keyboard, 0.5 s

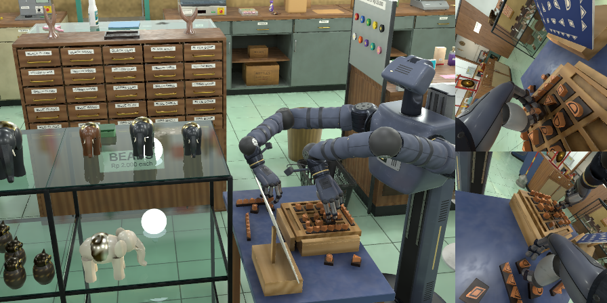R 164 1000 1804, 0 100 0, 72 0 -69, 26, tips 15 27 124, 24 67 126, 6 67 125, -10 40 66, -21 39 59. L 351 945 1584, 28 96 3, -15 2 99, 8, tips 15 -35 124, 24 -58 125, 6 -58 125, -10 -43 56, -22 -42 51. Camera 1828, 0 41 91, 100 0 0

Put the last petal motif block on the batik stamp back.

R> d1 f20 s1 x13 thumb 0 6 0 index 0 -8 0 middle 0 -7 0 L> f8 s2 i1 e1 l2 x8
